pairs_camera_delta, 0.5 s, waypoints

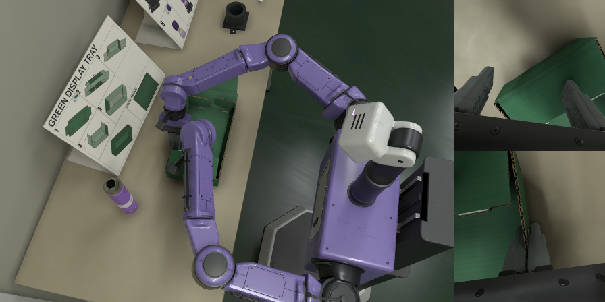R -172 -14 1328, -7 81 59, -98 -17 11, 6. L -93 67 1221, -9 52 85, -56 -73 39, 93. Base. Camera 1225, -3 -42 -91

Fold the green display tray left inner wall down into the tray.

R: position x=+0 y=+1 z=+2 rotation rx=+0.0 ry=-0.1 rz=-0.3 grip=-3 | L: position x=-42 y=-1 z=+3 rotation rx=-1.2 ry=-2.7 rz=+35.8 grip=-7 | base forward=+0 left=+0 turn_left=+0.0
